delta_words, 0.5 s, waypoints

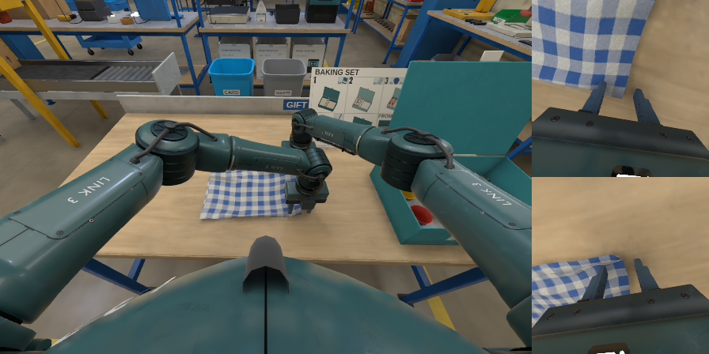R 101 528 494, -5 100 0, 100 5 4, 48. L 105 530 330, -4 100 5, 100 3 6, 49. Base. Head 0 49. Camera 551, 0 75 66, 100 0 0

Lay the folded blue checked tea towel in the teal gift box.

R down 8 tipaway 0 L right 1 down 8 E501500
